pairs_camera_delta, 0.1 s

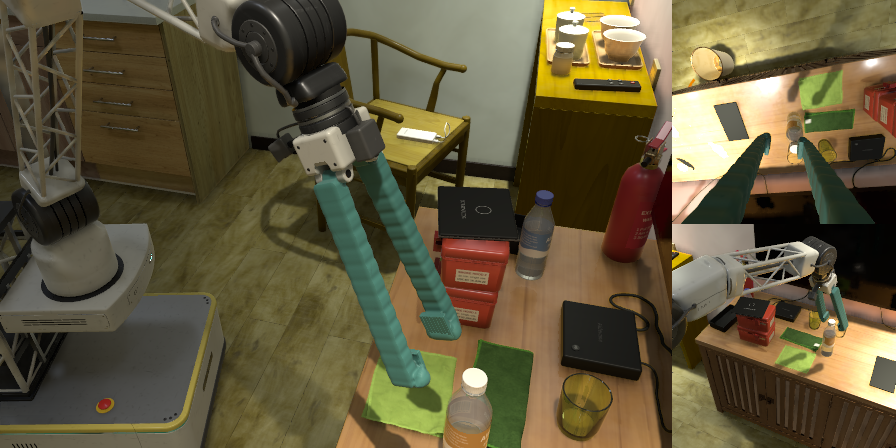R 113 154 738, 39 86 32, 56 -50 66, 65. Camera 843, -4 -81 -59

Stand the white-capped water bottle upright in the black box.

position x=+39 y=-1 z=+1 rotation rx=-1.4 ry=+3.8 rz=-0.9
